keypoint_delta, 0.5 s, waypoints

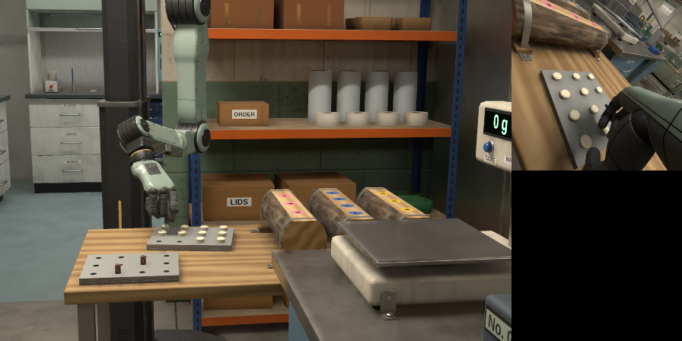R -246 462 1720, 0 100 0, 56 0 -83, 22, tips 22 28 129, 23 85 130, 8 52 90, -14 48 79. Base. Camera 1302, 0 18 98, 100 -1 0

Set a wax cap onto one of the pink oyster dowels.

R505531503503500495497500504t500503500i500497500m500500500r500500499 B500500500
